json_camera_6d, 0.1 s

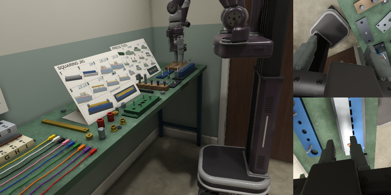R 233 -261 1487, 6 92 38, 86 15 -49, 31. L 163 -261 1152, 9 92 38, -34 -33 88, 94. Base. Camera 1263, -8 -92 -37
{"right": {"position": [0.233, -0.261, 1.487], "rotation": [0.509, -0.359, 0.782, 0.858, 0.145, -0.492], "gripper": 0.031}, "left": {"position": [0.163, -0.261, 1.152], "rotation": [-0.935, 0.210, -0.285, -0.342, -0.325, 0.882], "gripper": 0.094}, "base": [0.000, 0.000, 0.000]}

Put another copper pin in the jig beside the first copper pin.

{"right": {"position": [0.236, -0.285, 1.545], "rotation": [0.509, -0.361, 0.782, 0.857, 0.127, -0.499], "gripper": 0.031}, "left": {"position": [0.162, -0.261, 1.153], "rotation": [-0.935, 0.209, -0.285, -0.342, -0.325, 0.882], "gripper": 0.094}, "base": [0.000, 0.000, 0.000]}
